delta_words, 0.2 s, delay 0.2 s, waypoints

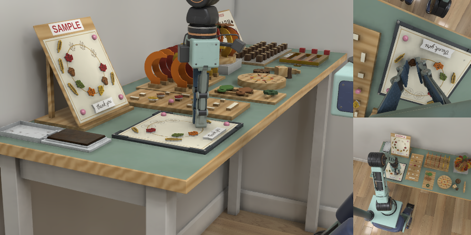R 58 373 1274, 0 100 0, 16 0 -99, 20. Base. Camera 401, 0 28 96, 100 -2 0

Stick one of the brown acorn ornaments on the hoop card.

R up 2 open 8 B499500500
